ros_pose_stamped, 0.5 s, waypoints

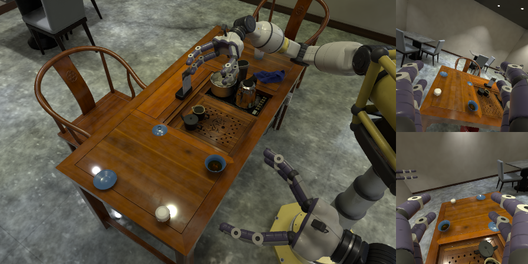R 697 -485 1123, 66 73 -21, 70 -69 -18, 163, tips 29 -97 235, 29 91 235, -29 91 235, -29 -91 235. L 681 174 1209, 72 -69 -7, -63 -69 35, 202, tips 29 117 235, 29 -117 234, -29 -117 234, -29 117 234. Camera 887 515 1911, -10 -63 -77, -99 13 2
right_pose: {position: {x: 0.6970, y: -0.4853, z: 1.1232}, orientation: {x: -0.736, y: -0.249, z: -0.549, w: 0.307}}
right_gripper: {position: 0.1628}
right_thumb: {thumb_x: 0.0295, thumb_y: -0.0973, thumb_z: 0.2348}
right_index: {index_x: 0.0295, index_y: 0.0912, index_z: 0.2348}
right_middle: {middle_x: -0.0295, middle_y: 0.0912, middle_z: 0.2348}
right_ring: {ring_x: -0.0295, ring_y: -0.0912, ring_z: 0.2349}
left_pose: {position: {x: 0.6814, y: 0.1741, z: 1.2094}, orientation: {x: 0.716, y: -0.148, z: 0.575, w: 0.366}}
left_gripper: {position: 0.2017}
left_thumb: {thumb_x: 0.0295, thumb_y: 0.1169, thumb_z: 0.2345}
left_index: {index_x: 0.0295, index_y: -0.1169, index_z: 0.2345}
left_middle: {middle_x: -0.0295, middle_y: -0.1169, middle_z: 0.2345}
left_ring: {ring_x: -0.0295, ring_y: 0.1169, ring_z: 0.2345}

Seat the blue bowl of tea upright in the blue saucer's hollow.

right_pose: {position: {x: 0.6856, y: -0.3993, z: 1.0360}, orientation: {x: -0.764, y: -0.310, z: -0.494, w: 0.274}}
right_gripper: {position: 0.1310}
right_thumb: {thumb_x: 0.0295, thumb_y: -0.0804, thumb_z: 0.2348}
right_index: {index_x: 0.0295, index_y: 0.0749, index_z: 0.2347}
right_middle: {middle_x: -0.0295, middle_y: 0.0749, middle_z: 0.2347}
right_ring: {ring_x: -0.0295, ring_y: -0.0761, ring_z: 0.2348}
left_pose: {position: {x: 0.6814, y: 0.1742, z: 1.2095}, orientation: {x: 0.716, y: -0.148, z: 0.575, w: 0.366}}
